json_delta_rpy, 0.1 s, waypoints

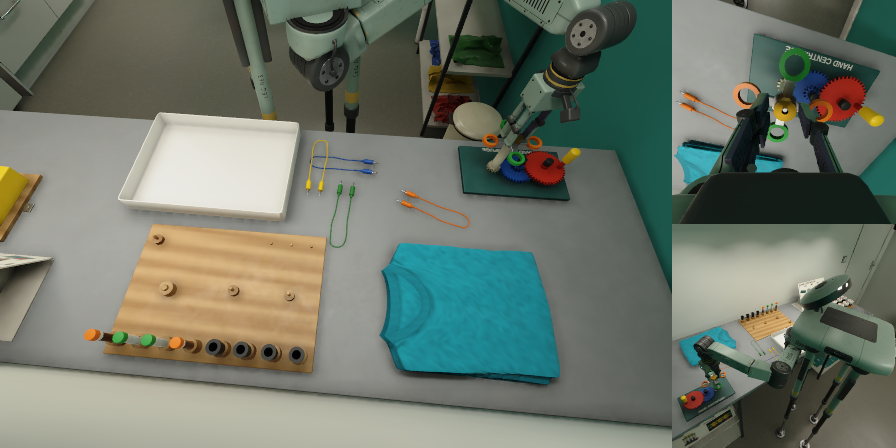R 530 394 160, 0 -1 -100, 17 99 -1, 38. Base. Camera 875 -183 720, -42 14 -90, 33 95 0

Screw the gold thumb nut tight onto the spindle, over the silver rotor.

{"arm": {"position": {"x": 0.0, "y": 0.0, "z": 0.8}, "rotation": {"roll": 0.3, "pitch": 0.0, "yaw": 30.2}}, "base": {"forward": -0.2, "left": -0.3, "turn_left": 0.0}}
